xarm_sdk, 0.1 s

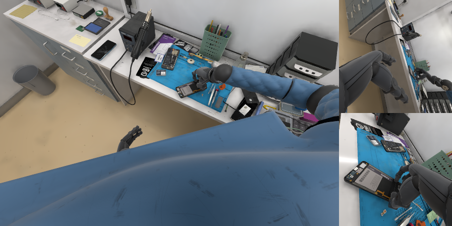R 484 -280 769, 0 0 -100, 100 4 0, 18, tips 18 22 108, 26 70 109, 6 43 75, -13 40 67. L 266 69 787, 24 -97 8, -91 -19 37, 96, tips 17 13 122, 29 -106 123, 6 -107 125, -18 -107 121. Head -15 66. Camera 104 -16 1370, 39 -10 -91, -26 -97 0
right.set_servo_cartesian([484.2, -280.1, 768.7, -179.8, -0.2, 92.6])
right.set_gripper_position(161)
right.move_thumb(17.7, 22.0, 107.9)
right.move_index(26.1, 70.0, 109.4)
right.move_middle(5.6, 43.3, 75.3)
right.move_ring(-13.1, 40.1, 66.7)
left.set_servo_cartesian([266.0, 69.0, 787.3, 78.2, -67.7, 24.6])
left.set_gripper_position(850)
left.move_thumb(16.8, 12.6, 122.0)
left.move_index(29.1, -105.9, 123.5)
left.move_middle(5.6, -106.9, 124.6)
left.move_ring(-18.0, -107.0, 121.0)
head.move(-15.0, 66.1)

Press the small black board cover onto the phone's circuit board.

right.set_servo_cartesian([484.0, -280.1, 765.3, -179.8, -0.2, 92.5])
right.set_gripper_position(150)
right.move_thumb(17.7, 21.0, 107.9)
right.move_index(26.1, 70.0, 108.5)
right.move_middle(5.6, 43.3, 74.3)
right.move_ring(-13.2, 40.6, 66.4)
left.set_servo_cartesian([265.9, 69.0, 787.3, 78.0, -67.8, 24.8])
head.move(-15.1, 66.1)
